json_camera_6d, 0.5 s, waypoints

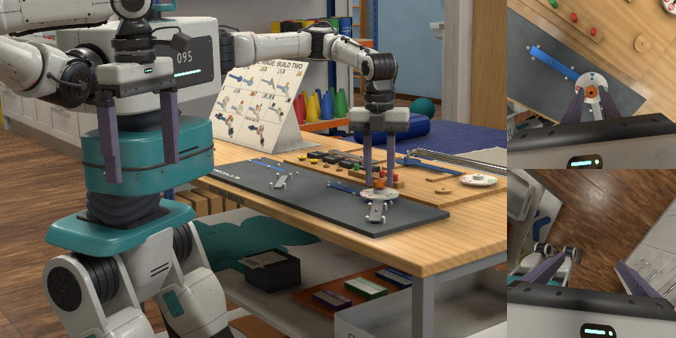R -175 -6 1229, 4 97 24, -54 22 -81, 128. L 286 26 1755, 4 97 24, 96 3 -27, 36. Base. Camera 522, -4 -97 -24
{"right": {"position": [-0.175, -0.006, 1.229], "rotation": [0.839, 0.095, -0.536, -0.543, 0.225, -0.809], "gripper": 0.128}, "left": {"position": [0.286, 0.026, 1.755], "rotation": [0.268, -0.244, 0.932, 0.962, 0.027, -0.270], "gripper": 0.036}, "base": [0.000, 0.000, 0.000]}

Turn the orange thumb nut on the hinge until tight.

{"right": {"position": [-0.175, -0.006, 1.229], "rotation": [0.839, 0.096, -0.536, -0.543, 0.225, -0.809], "gripper": 0.128}, "left": {"position": [0.286, 0.026, 1.755], "rotation": [0.195, -0.245, 0.950, 0.980, 0.010, -0.199], "gripper": 0.000}, "base": [0.000, 0.000, 0.000]}
